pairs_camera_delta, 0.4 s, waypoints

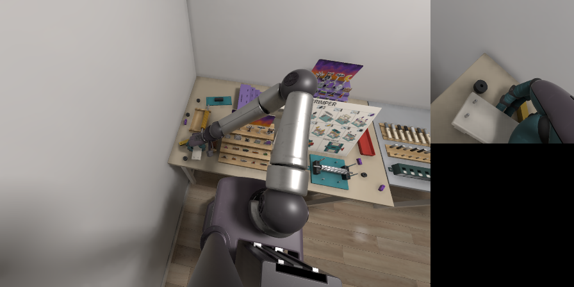R -101 32 902, 0 43 90, -100 -9 4, 45, tips 15 16 124, 23 76 125, 7 76 125, -10 42 57, -22 41 52. Base. Camera 880, 0 -43 -90

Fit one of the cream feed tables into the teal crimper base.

position x=+26 y=-25 z=-58 rotation rx=+0.0 ry=+1.3 rz=+2.7 grip=-15 thumb thumb_x=+1 thumb_y=+16 thumb_z=-2 index index_x=-1 index_y=-8 index_z=-1 middle middle_x=+0 middle_y=-8 middle_z=-2 ring ring_x=+0 ring_y=+1 ring_z=-1 little little_x=+0 little_y=+1 little_z=+0 | base forward=+0 left=+0 turn_left=+0.0
